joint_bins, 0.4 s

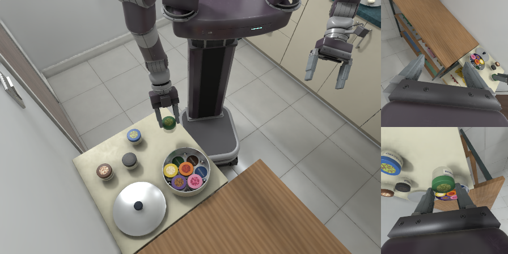R joints 29 35 49 111 -26 -43 -14, 356 -277 126, 49 7 -87, -14 99 0, 52. L joints 32 -6 61 117 -62 -54 -159, 404 216 317, 77 -37 -53, -32 -93 18, 94. Torso joints 906. Base. Camera 846 -286 889, -51 9 -86, 16 99 1

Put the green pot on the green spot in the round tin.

96 147 100 94 123 164 165 116 128 128 128 128 128 128 128 255 128 128 128 128
